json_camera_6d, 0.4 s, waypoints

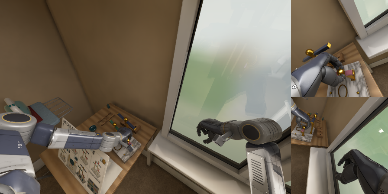R 269 191 525, 0 77 63, -35 -59 72, 11, tips 15 29 124, 15 65 125, 6 43 74, -10 40 66, -22 39 60. L -113 276 718, 0 70 71, -40 66 -64, 16, tips 16 -30 124, 24 -59 125, 6 -63 125, -10 -41 57, -21 -41 52. Base. Head 4 39. Camera 1544, 0 -77 -63
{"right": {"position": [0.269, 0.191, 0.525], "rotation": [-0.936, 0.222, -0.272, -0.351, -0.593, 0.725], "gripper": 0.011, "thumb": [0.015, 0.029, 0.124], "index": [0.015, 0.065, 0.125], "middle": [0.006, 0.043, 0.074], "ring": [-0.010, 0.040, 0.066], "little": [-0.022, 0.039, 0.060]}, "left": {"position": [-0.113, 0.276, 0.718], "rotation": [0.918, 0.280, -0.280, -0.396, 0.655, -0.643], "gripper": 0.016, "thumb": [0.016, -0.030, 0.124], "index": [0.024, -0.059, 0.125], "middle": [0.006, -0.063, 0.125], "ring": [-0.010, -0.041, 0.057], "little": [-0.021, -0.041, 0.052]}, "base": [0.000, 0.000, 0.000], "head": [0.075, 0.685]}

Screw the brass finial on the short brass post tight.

{"right": {"position": [0.269, 0.191, 0.525], "rotation": [-0.940, 0.216, -0.264, -0.342, -0.594, 0.728], "gripper": 0.011, "thumb": [0.015, 0.029, 0.124], "index": [0.016, 0.065, 0.125], "middle": [0.006, 0.043, 0.074], "ring": [-0.010, 0.040, 0.066], "little": [-0.021, 0.039, 0.059]}, "left": {"position": [-0.115, 0.274, 0.718], "rotation": [0.841, 0.369, -0.396, -0.540, 0.614, -0.576], "gripper": 0.022, "thumb": [0.016, -0.027, 0.124], "index": [0.023, -0.063, 0.126], "middle": [0.006, -0.066, 0.126], "ring": [-0.010, -0.041, 0.057], "little": [-0.021, -0.040, 0.052]}, "base": [0.000, 0.000, 0.000], "head": [0.075, 0.685]}
